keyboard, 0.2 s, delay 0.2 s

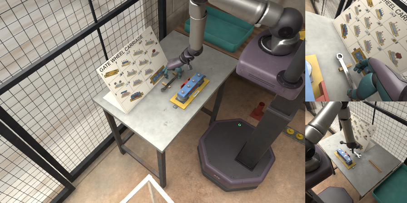R 61 1040 930, 0 100 0, -99 0 11, 56, tips 15 10 125, 23 80 126, 6 82 126, -10 40 66, -21 39 60. Base. Camera 1883, -5 81 59, 100 6 0

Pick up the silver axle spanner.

> q14 x23 thumb 0 2 0 index 0 -2 0
